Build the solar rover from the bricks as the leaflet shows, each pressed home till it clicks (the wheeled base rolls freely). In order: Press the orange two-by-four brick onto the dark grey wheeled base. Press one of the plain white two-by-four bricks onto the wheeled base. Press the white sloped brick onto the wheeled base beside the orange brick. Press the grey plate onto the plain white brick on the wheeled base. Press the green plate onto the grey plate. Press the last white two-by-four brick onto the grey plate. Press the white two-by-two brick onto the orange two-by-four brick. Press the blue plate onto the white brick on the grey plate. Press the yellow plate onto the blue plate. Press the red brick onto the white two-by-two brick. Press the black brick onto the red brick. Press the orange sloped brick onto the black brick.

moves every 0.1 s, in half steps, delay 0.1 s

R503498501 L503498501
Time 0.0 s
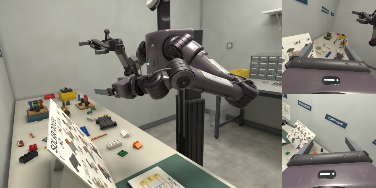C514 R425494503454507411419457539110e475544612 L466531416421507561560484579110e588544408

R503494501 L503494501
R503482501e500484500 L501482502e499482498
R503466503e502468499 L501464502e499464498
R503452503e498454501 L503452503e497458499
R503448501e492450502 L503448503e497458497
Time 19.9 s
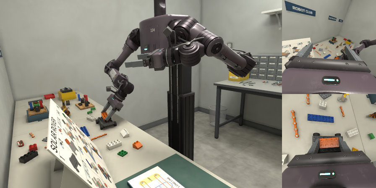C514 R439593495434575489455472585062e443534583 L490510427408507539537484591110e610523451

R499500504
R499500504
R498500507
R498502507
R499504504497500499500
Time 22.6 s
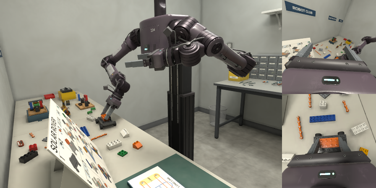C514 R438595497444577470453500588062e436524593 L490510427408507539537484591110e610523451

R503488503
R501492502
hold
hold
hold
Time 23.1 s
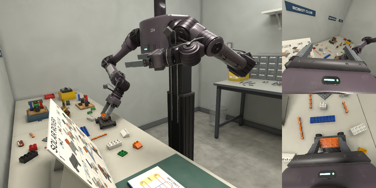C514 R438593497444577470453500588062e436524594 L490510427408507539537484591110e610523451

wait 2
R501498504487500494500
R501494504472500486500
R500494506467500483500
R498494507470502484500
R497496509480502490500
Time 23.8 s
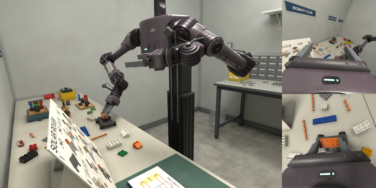C514 R438593498450576458454518587062e433517598 L490510427408507539537484591110e610523451

R495500510
R498506507
R501508504
hold
R503502501
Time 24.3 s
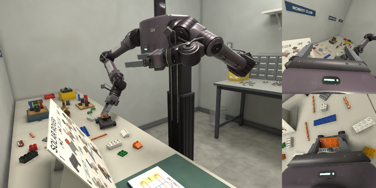C514 R437593499453574452456527585062e432514602 L490510427408507539537484591110e610523451

R502500499
R502500499
R502502499
R504504499503498501500
R503506497513498506500
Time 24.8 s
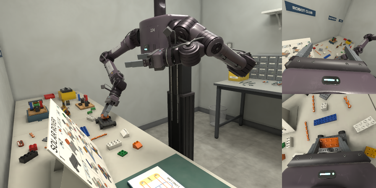C514 R437594498453574452456527585062e432515601 L490510427408507539537484591110e610523451

R503508497525500513500
R505508496531500517500
R506508498530500516500
R504508501520500508500
R501512504
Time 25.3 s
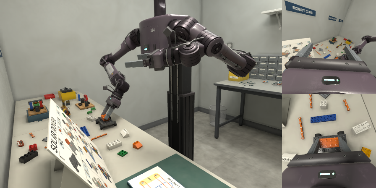C514 R438595497445577468453503588062e434522593 L490510427408507538537484591110e610523451

R499520509
R499526509
R500526506503498497500
R501522508504498494500
R500512506503500497500
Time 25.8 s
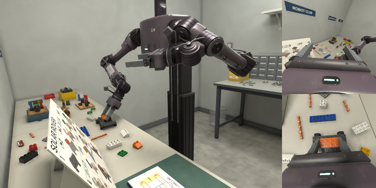C514 R438596497443577470453500588062e435523591 L490510427408507539537484591110e610523451

R500504506501500497500
R500500506
hold
R501502504500500500500
hold
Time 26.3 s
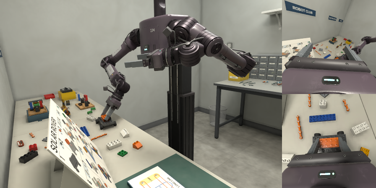C514 R438596497444577470453500589062e435524592 L490510427408507539537484591110e610523451

hold
hold
R501500504500500500524
hold
hold
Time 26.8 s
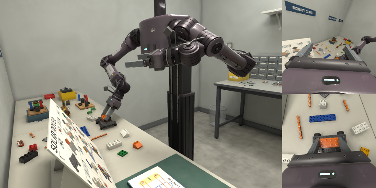C514 R438596497443577470453500588062e435523591 L490510427408507539537484591110e610523451

hold
hold
hold
hold
hold
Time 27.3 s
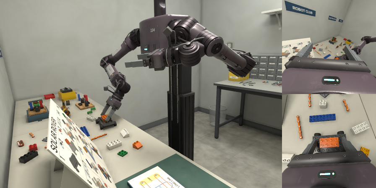C514 R438596497444577470453500588086e435523591 L490510427408507539537484591110e610523451

R499498503
R499480503
R499462504
R493446511500496500500
R481442519500492500500
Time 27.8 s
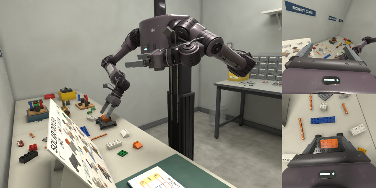C514 R438591497444577470453500588086e436524594 L490510427408507539537484591110e610523451

R458458539502484499500
R437482554501478497500
R429502561499476498500
R429514561499476498500e501432569
R435526554502476499500
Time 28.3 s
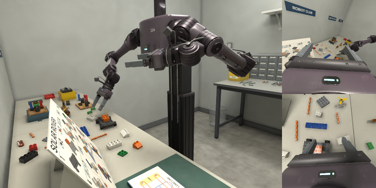C514 R423584510451578461438500578086e440516614 L490510427408507539537484591110e610523451

R444536549502478499500
R461542536500482500500
R478544522500486500500
R491536511
R497524505
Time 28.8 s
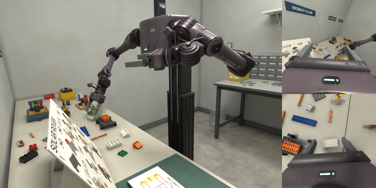C514 R411595519459579454425499566086e442508623 L490510427408507539537484591110e610523451

R501512502
R503504501
hold
hold
R499514498499500498500
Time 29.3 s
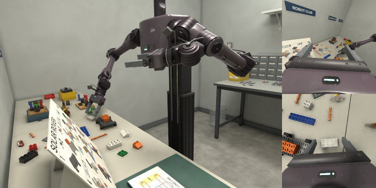C514 R411598519459579454425499566086e442509622 L490510427408507539537484591110e610523451

R499528498
R500530500
R500522500
R501512502
hold
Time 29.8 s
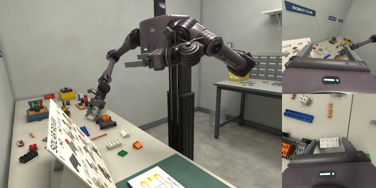C514 R411604519460579454425500566086e442512620 L490510427408507539537484591110e610523451

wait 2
R501498502500500500460
R501498502500500500460
R500498500500500500460
hold
R501500502
R501500502500500500460
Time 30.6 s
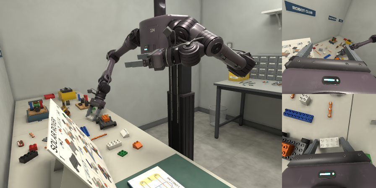C514 R411604519460579454425500566069e442512620 L490510427408507539537484591110e610523451

R501500502500500500460
R501500502500500500490
R503488501500500500490
R503470501500500500490
R504462501498492501500
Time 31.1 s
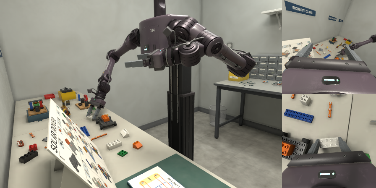C514 R411602519460579454425500566062e442512620 L490510427408507539537484591110e610523451

R510470499500478500500
R514478498500468500500
R515480495500466500500
R516482497500466500500
R518484496499464498500
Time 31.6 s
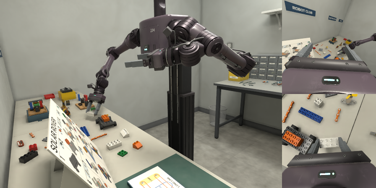C514 R414595518472579446412500547062e441506624 L490510427408507539537484591110e610523451

R518484496499464498500
R520484496500464500500
R520486498498466501500
R520486498498466501500
R521486500500466500500
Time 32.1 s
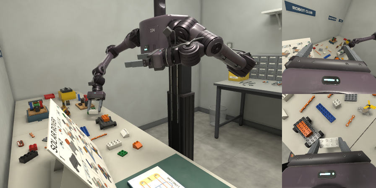C514 R419591517492579439401501514062e441502625 L490510427408507539537484591110e610523451

R521486500500464500500
R521488500500464500500
R520488498500466500500
R522488497500466500500
R523488499500466500500
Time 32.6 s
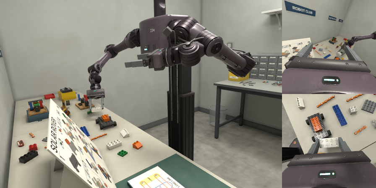C514 R424588516512579440402500481062e439501623 L490510427408507539537484591110e610523451

R523490501500466500500
R523492501500464500500
R521498500500472500500
R515508500
R510512499
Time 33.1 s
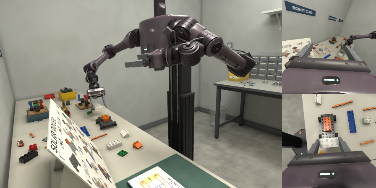C514 R430587516529579446412500453062e436502618 L490510427408507539537484591110e610523451

hold
hold
hold
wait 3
R506504492
R512510484
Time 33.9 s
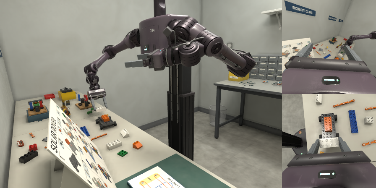C514 R431588515529579446411500453062e436503618 L490510427408507539537484591110e610523451

R515512476
R515512474
R514514477501500502500
R511514482
R506512487
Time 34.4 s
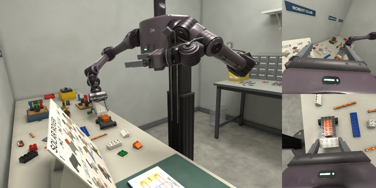C514 R434592509529579446411500453062e434507613 L490510427408507539537484591110e610523451

R504510494
R503506497
R503504497
R502504499
R503504501
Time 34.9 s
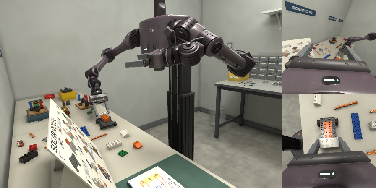C514 R435594507528579446411500454062e434509611 L490510427408507539537484591110e610523451

R503504501
hold
R503504503
hold
R506504504
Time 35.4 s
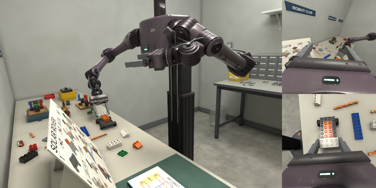C514 R435595506528579446411500454062e434510610 L490510427408507539537484591110e610523451

R506506506
R504512507502500499500
R500516506
R501524508504500501500
R501532508506502500500e496504487
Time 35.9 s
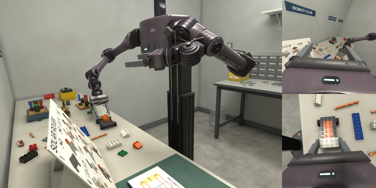C514 R435595506529579445411500453062e434510610 L490510427408507539537484591110e610523451

R501528508
R499526511507500502500
R499516509504500501500
R499504504500500500500
R501502502
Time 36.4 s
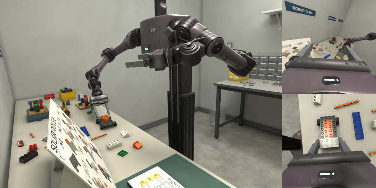C514 R435596507528579446411500454062e434509609 L490510427408507539537484591110e610523451

hold
hold
hold
R501498502
hold
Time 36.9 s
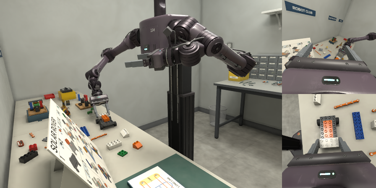C514 R435596507528579446411500454062e434509610 L490510427408507539537484591110e610523451

hold
hold
R503498501500500500524
hold
hold
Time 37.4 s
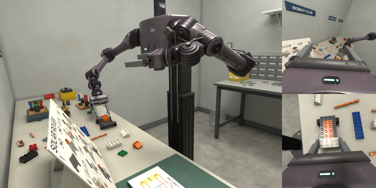C514 R435596507528579446411500454062e434509610 L490510427408507539537484591110e610523451

R501500502
hold
hold
R501498502
R501482502
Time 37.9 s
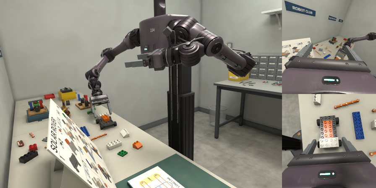C514 R435596507529579446411500454086e434509610 L490510427408507539537484591110e610523451

R500462500
R504452494500508500500
R514450485500518500500
R521460474498526501500
R525474467498532501500
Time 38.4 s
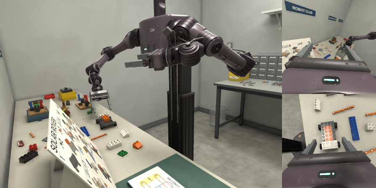C514 R437587505525579445409500460086e434506613 L490510427408507539537484591110e610523451

R528484464500536500500
R530490461500536500500
R530496461498536501500
R530498463498536501500
R531500465498538501500
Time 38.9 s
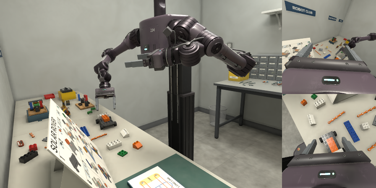C514 R444583494505579439400500492086e435511611 L490510427408507539537484591110e610523451

R530502463498538501500
R531504465500536500500
R529504466500536500500
R529504466498536501500
R529506467498536501500
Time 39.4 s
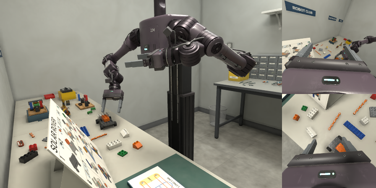C514 R452583484483579441404500527086e437522600 L490510427408507539537484591110e610523451

R529506467500538500500
R529506467500538500500
R529506467499536503500
R528506470499536503500
R528508470498536501500
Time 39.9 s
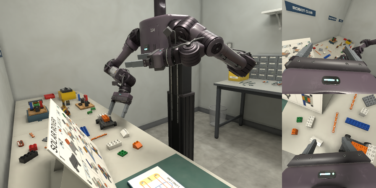C514 R460585474463578450419500559086e442533582 L490510427408507539537484591110e610523451

R530512469498536501500
R528516470501536502500
R529518472501536502500
R526526477498536501500
R522532483498536501500
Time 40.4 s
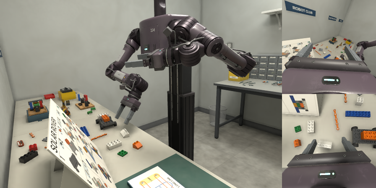C514 R468590465447578465445499583086e450538560 L490510427408507539537484591110e610523451

R514534491500524500500
R506528498
R501516502500502500500
R501504502
hold
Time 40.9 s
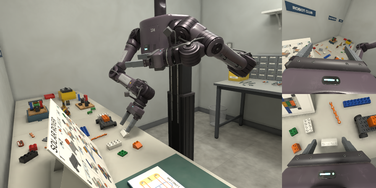C514 R471597462441577476461500592086e457539551 L490510427408507539537484591110e610523451

hold
R499512503
R496526501497502499500
R499530503
R501524502
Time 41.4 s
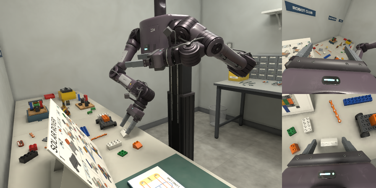C514 R471601461441577476462500592086e457539551 L490510427408507539537484591110e610523451

R501512502500500500500
hold
hold
R501498504500500500460
R499500504500500500460
R501500502500500500460
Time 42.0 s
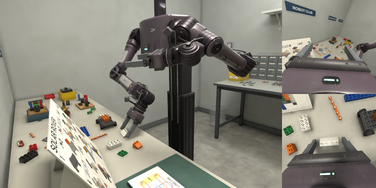C514 R471604461441577476462500593086e458540550 L490510427408507539537484591110e610523451

R501498502500500500460
R501498502500500500460
R501498502500500500490
R501494502500500500490
R499478504500500500490
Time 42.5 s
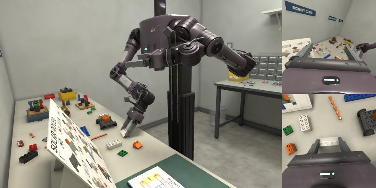C514 R471604461442577476462500593062e458540550 L490510427408507539537484591110e610523451

R496462508500498500500
R491458511500486500500
R486462515498472501500
R481470519498464501500
R480476521500464500500
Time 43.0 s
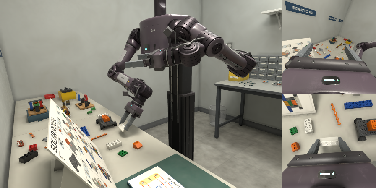C514 R469595463445577469452500588062e452538556 L490510427408507539537484591110e610523451

R478478522500464500500
R478480524500464500500
R479484526500464500500e472482564
R478486528500464500500e475480565
R478486528500464500500e476476562
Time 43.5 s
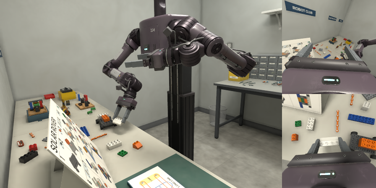C514 R463590469459577452425500566062e441533573 L490510427408507539537484591110e610523451

R477488526500464500500e479472559
R478490528500466500500e480468555
R476490531500464500500e479464553
R478490530500464500500e480460550
R478492530500464500500
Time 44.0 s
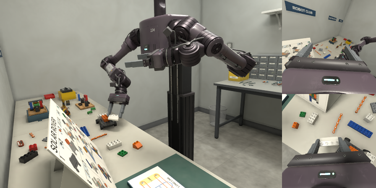C514 R456587477477577441407500536062e435524589 L490510427408507539537484591110e610523451

R476494531500464500500
R476492531500464500500
R478492530500464500500
R479494532500464500500
R477494533500466500500
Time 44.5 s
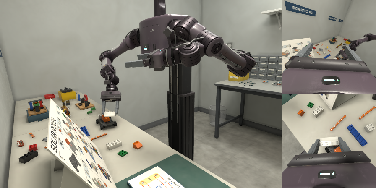C514 R450585484498578437400500502062e432513601 L490510427408507539537484591110e610523451

R477496533500466500500
R477496533500464500500
R477498535500464500500
R477504535500464500500
R480508529499466498500
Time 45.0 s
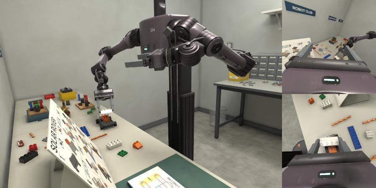C514 R443584493520578440405499468062e430506606 L490510427408507539537484591110e610523451

R486516521499480498500
R495520512500494500500
R500514506
hold
hold
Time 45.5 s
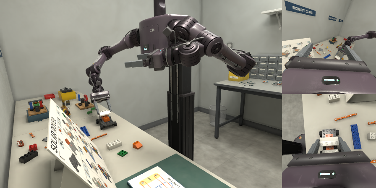C514 R440588498530577444411500453062e430505606 L490510427408507539537484591110e610523451

hold
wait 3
R502498499
hold
hold
hold
